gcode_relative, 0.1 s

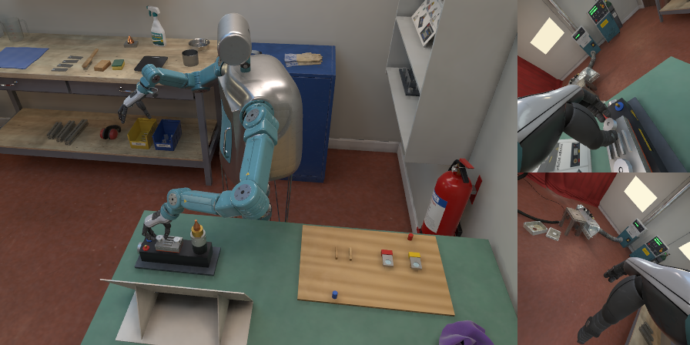R 472 -315 249, 0 0 -100, 100 0 0, 96, tips 15 -12 123, 21 106 124, 4 106 125. L 436 304 121, -1 0 -100, -98 21 1, 27, tips 16 -26 124, 23 -68 126, 6 -68 125. Base. Camera 338 1417 1283, -19 -75 -64, -97 25 -1

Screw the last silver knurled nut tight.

T2 G91 G1 X-0.6 Y-0.3 Z-0.1 A-0.3 B0.2 C11.2 S26.8
